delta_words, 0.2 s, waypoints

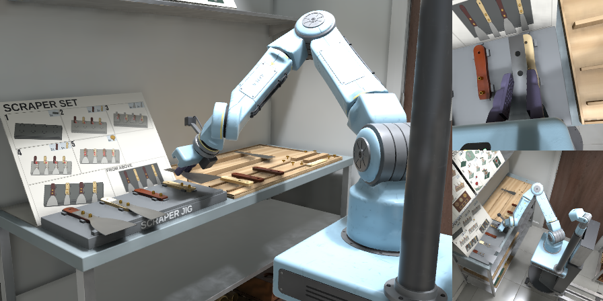R -103 281 1129, -54 71 46, 65 0 76, 20. Base. Camera 363, 0 20 98, 100 0 0

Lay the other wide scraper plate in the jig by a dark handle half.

R left 14 down 6 near 44 tipaway 0 close 20
